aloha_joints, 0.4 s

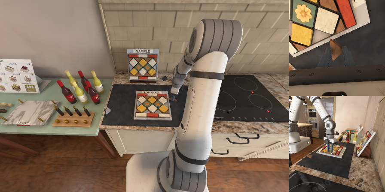R joints 13 29 115 0 36 -77, 524 -107 979, 0 0 -100, 89 -45 0, 28. Torso joints 574. Base. Camera 2 144 1603, 66 -5 -75, -8 -100 0
[0.228, 0.500, 2.003, 0.004, 0.636, -1.336, 0.26, 0.574, 0.000, 0.000, 0.000]

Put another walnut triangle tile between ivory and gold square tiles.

[0.053, 0.382, 2.225, 0.009, 0.537, -1.428, 0.00, 0.574, 0.000, 0.000, 0.000]
